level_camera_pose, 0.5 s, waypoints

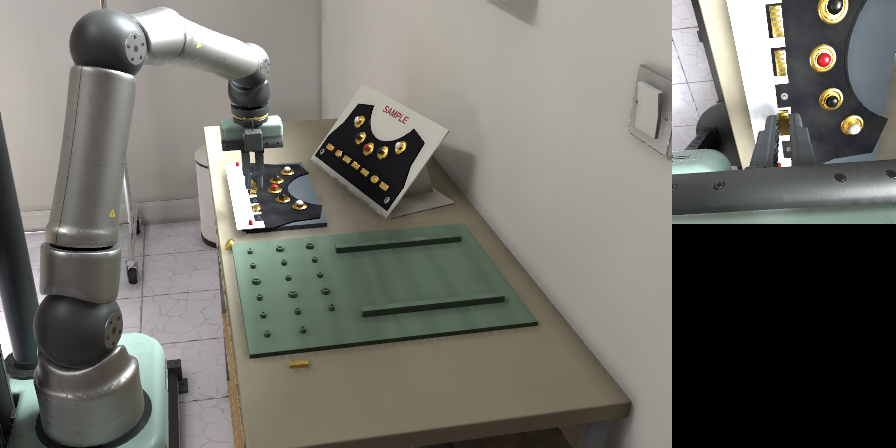R -154 607 1367, 0 100 -1, 98 0 19, 10. Camera 671, 0 45 89, 100 0 0
R461652592500600499598500519010

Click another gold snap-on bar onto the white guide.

R461654596500600500598500519000
